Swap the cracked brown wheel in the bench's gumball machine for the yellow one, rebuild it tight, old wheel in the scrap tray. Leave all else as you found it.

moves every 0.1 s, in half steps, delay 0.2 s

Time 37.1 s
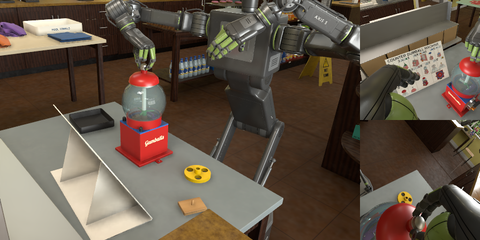C525 R473587552500600500590500457018t514530624i523562625m506562624r490542556l478542551e448551634 L540560506476587544588500547096t515512623i521394624m504394625r487393622l472396602e642551494

R502498503502590499500e507490562
R502496503499596498500m500502500r500499501l500499501e512476559
R504496502499592498500
R506498501502588499500
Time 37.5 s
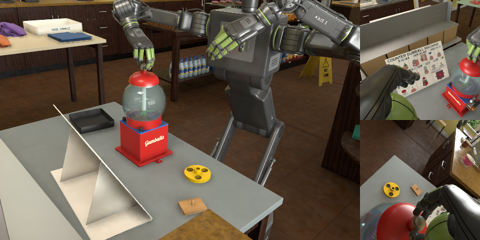C525 R472587552499600501561501421024t514526624i523566625m505565625r490542556l478542551e449550644 L540560506476587544588500547096t515512623i521394624m504394625r487393622l472396602e642551494

R504498502502588499500
R503498500500588500500m500499500
R503498500500590500500
R501498502502594499500e502460443
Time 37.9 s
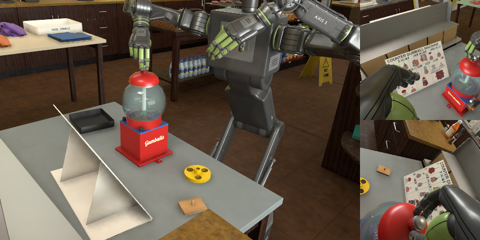C525 R473587552500600501497501400025t514526624i523566625m505567625r490541557l478541552e451546650 L540560506476587544588500547096t515512623i521394624m504394625r487393622l472396602e642551494

R501500502502600499500
R501498502503608500500e513444403
R500498503503612500500m501498499e524440392
R500498503501614502500i499498499
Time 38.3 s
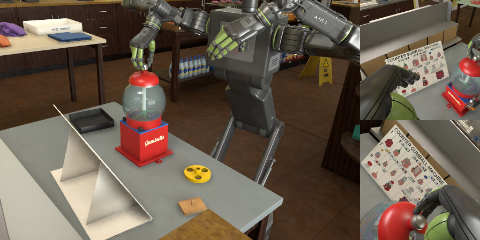C525 R473587552500600500433500426026t514526624i524566625m505567625r490541557l478541552e451538639 L540560506477587544588500547096t515512623i521394624m504394625r487393622l472396602e642551494

R500498503501614502500m500499500e545444399
R500498503502614499500m500501500e558432411
R500496503500614500500i500498500e562438423
R500496503501614502500m500501500e557456432
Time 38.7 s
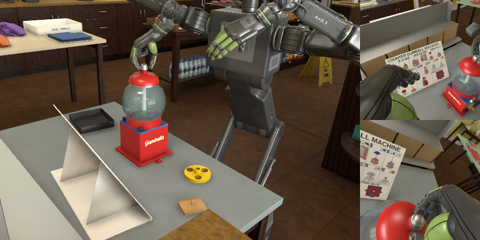C525 R473587552500600500400500490025t514526624i523566625m506565624r490541557l478541552e458526617 L540560506476587544588500547096t515512623i521394624m504394625r487393622l472396602e642551494

R498496501500604500500e542478446
R498498501500586500500i500501500e526492461
R500500503500574500500i500501500r500500501l500500501e527490470
R498498504500558500500e535478476
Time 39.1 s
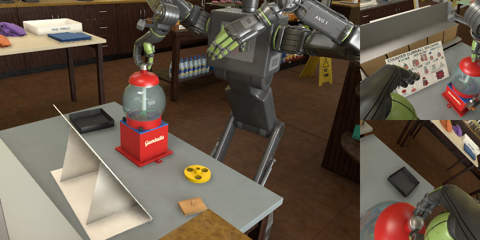C525 R473587552500600500433500574025t514526624i523565625m505567624r490541557l478541552e469516603 L540560506476586544588500547096t515512623i521394624m504394625r487393622l472396602e642551494

R500496503498530501500
Rt501500500
Rr500500501l501500501
Ri500501500r500499503l501500502
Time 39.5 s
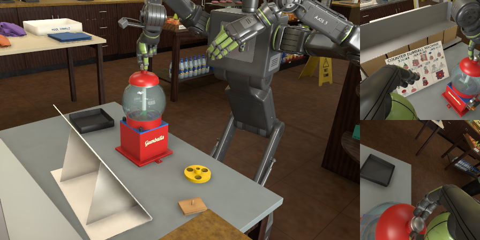C525 R473587552499600500469500595025t514526624i523566625m505567625r490541558l478541553e475513598 L540560506476586544588500547096t515512623i521394624m504394625r487393622l472396602e642551494

R497500502499498498500t501504501i501498501m501497501r500499508l501498506
R500498503499496498500
R500498503500494500500t501500500i500497500m501496500
R501498504500490500500t501503499i500499500m500499500l500500501
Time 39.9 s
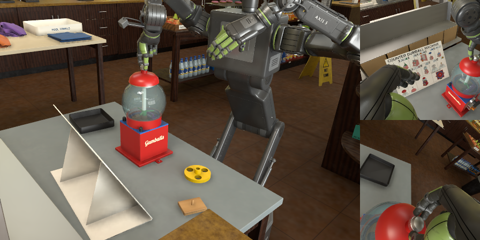C525 R473587552499600500469500595026t514526624i523566625m505567625r490540560l478540555e475513598 L540560506476586544588500547096t515512623i521394624m504394625r487393622l472396602e642551494

R501498504500482500500t501511497i499496499m500496498r500500498l500501499
R500498503500472500500t501518495i499493498m500494497r500500497l501500497
R500498503500452500500m500494497l501501497e504488512
R501498504500420500500t501519494i499492497m499493497r500500497
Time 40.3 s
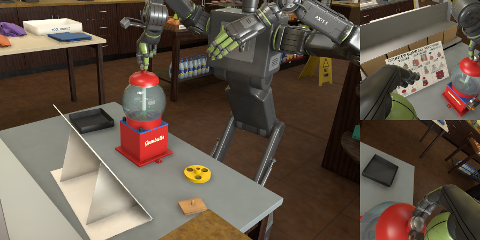C525 R473587552500600500461500592021t515528624i524563625m506563625r490540566l478539559e475513599 L540560506476586544588500547096t515512623i521394624m504394625r487393622l472396602e642551494

R500498507500398500500t501519494i499491497m499492497r500500497l501501498
R500498507499390498500t500520494l500500498
R502500506499388498500t500523492i498489496m500491496r500500497l500500498e452516573
R504500505499388498500t499525491i498488496m500490496l500500498
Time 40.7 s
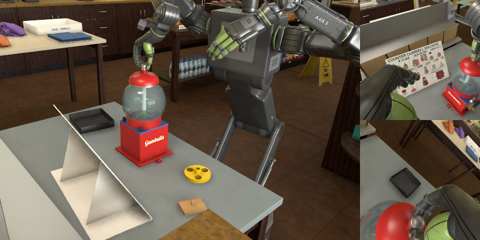C525 R473587551500600500419500558017t517530624i524563625m506562624r490540562l479540556e474510605 L540560506476586544588500547096t515512623i521394624m504394625r487393622l472396602e642551494

R502500503497388500500t499525490i497486495m500489495r500501497l500501498
R505500504497388500500l500501498e447556602
R505500504497390500500r500501498l500501498
R505500504499394498500
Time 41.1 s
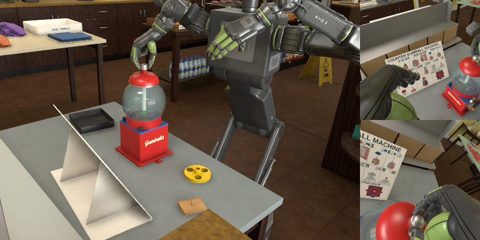C525 R472587552500600500402500479017t517531624i524563625m506562624r490540559l479540553e463514623 L540560506476587544588500547096t515512623i521394624m504394625r487393622l472396602e642551494

R505498504497400500500t500523491r499501499l500501499
R506498501497408500500
R506498501499412498500
R504498502499416498500m500487494r500501499
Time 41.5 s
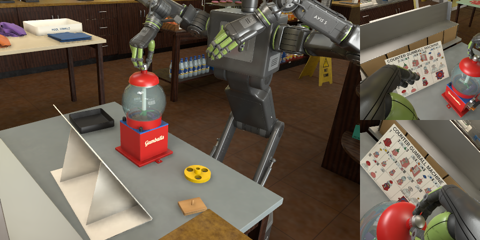C525 R472587552499600500446500416017t515532624i523564625m506564625r490541557l478541551e455529644 L540560506477587544588500547096t515512623i521394624m504394625r487393622l472396602e642551494

R503498500496418498500e487552512
R503498500499418498500e483556490
R503498500500414500500e481556472
R503498500500408500500e482552453
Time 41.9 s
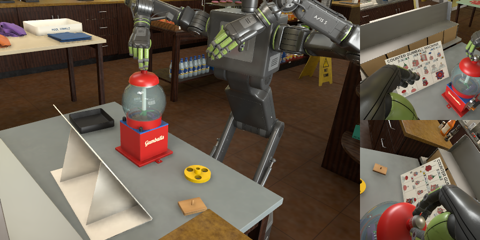C525 R472587552499600500508500400017t514532624i523563625m506563624r490542556l478542551e452540651 L540560506476587544588500547096t515512623i521394624m504394625r487393622l472396602e642551494

R501498502500400500500
R503498500500394500500
R503498500498420501500
R503498500498462501500
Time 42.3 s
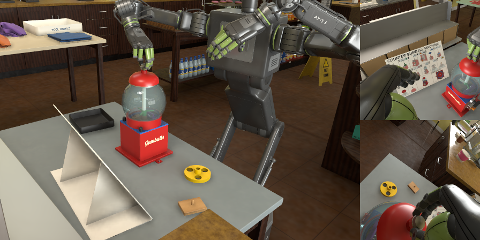C525 R472587552500600501570501429017t514531624i523563625m506563624r490542556l478542551e449550641 L540560506477587544588500547096t515512623i521394624m504394625r487393622l472396602e642551494

hold
R504498502500500500500
hold
Rt501524491i499488496m500489496r500501500
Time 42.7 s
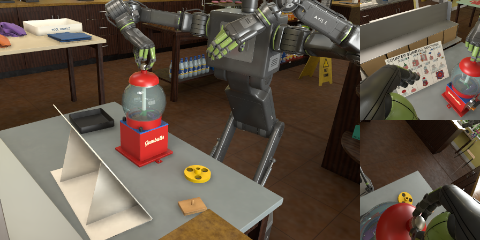C525 R472587552500600500591500459017t515531624i523562625m506562624r490542556l478542551e448551633 L540560506477587544588500547096t515512623i521394624m504394625r487393622l472396602e642551494

R503498500500502500500t500512497i499494498m500495498
R503498500501506502500t500499500i500501500m500501500r500499500
R504498502501518502500t500498500i499503500m500502500r500499500
R502498503498530501500t500497500i500504500m500503500
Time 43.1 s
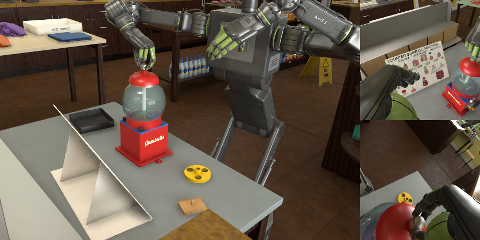C525 R472587552501600500591499459017t514530624i524562625m506562624r490543556l478542551e448551633 L540560506477587544588500547096t515512623i521394624m504394625r487393622l472396602e642551494

R501498502498554501500
R501498502500582500500i500501500m500502500e506490561
R502498503499596498500m500501500
R502496503499594498500r500499502l500499501e510482550
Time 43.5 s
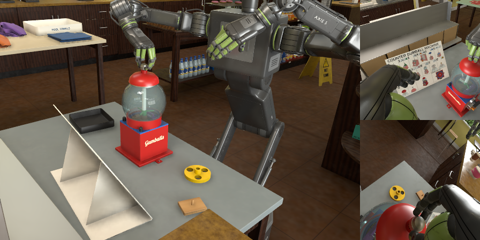C525 R473587552499600501573501432025t514526624i523566625m506565624r490542556l478542551e448551639 L540560506476587544588500547096t515512623i521394624m504394625r487393622l472396602e642551494

R504498502500590497500t501499500i500501500m500501500r500499506l500500503
R503498500502588499500l501498505
R503500500502586499500
R503498500500588500500r500500502e502468476
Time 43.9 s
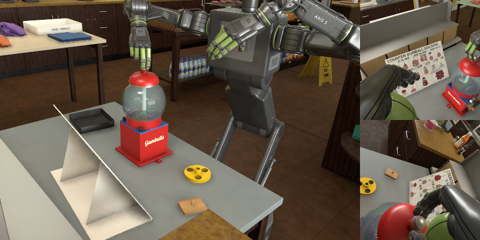C525 R473587552500600500512500401026t515526624i523566625m506567625r490541560l478541553e450548650 L540560506476587544588500547096t515512623i521394624m504394625r487393622l472396602e642551494

R504498502502592499500l500500501
R501498502503598500500l500500501
R501498502503606500500m500499500e509450408
R501498502503610500500e521438397
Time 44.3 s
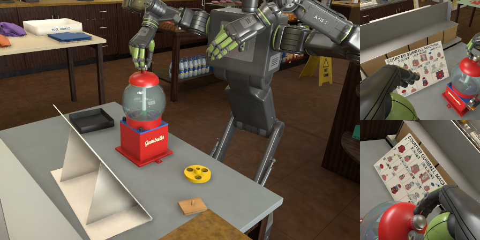C525 R473587552500600500454500411027t515526624i523567625m506568625r490541563l479540556e451542645 L540560506477587544588500547096t515512623i521394624m504394625r487393622l472396602e642551494

R498498501501614502500
R498498501501614502500e539444396
R501498502502614499500e555434406
R500496503502614499500r500500501l500500501e562436419
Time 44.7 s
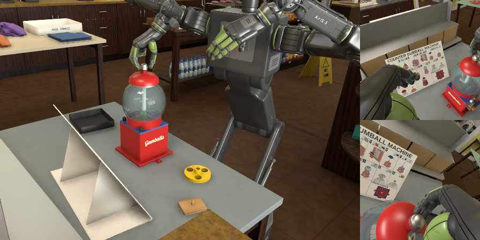C525 R473587552500600500402500482027t515526624i523567625m506567625r490541563l479540557e454531624 L540560506476587544588500547096t515512623i521394624m504394625r487393622l472396602e642551494

R500496503501612502500m500501500r500500502e556456428
R498496501501608502500i500501500l500500502e547472440
R498498501500594500500r500500502e531488454
R500498503500580500500e526490468
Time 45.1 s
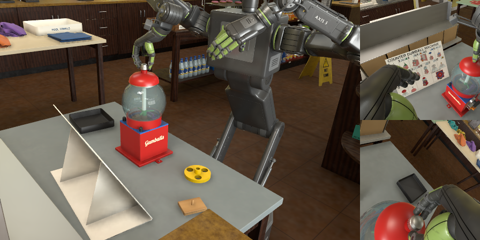C525 R473587552500600500415500553027t515526624i523567625m506567625r490541564l478540558e466518606 L540560506476587544588500547096t515512623i521394624m504394625r487393622l472396602e642551494

R498500504500568500500e535478474
R498498504498540501500l501499501e530478483
R500496503497514500500
R501498504499502498500
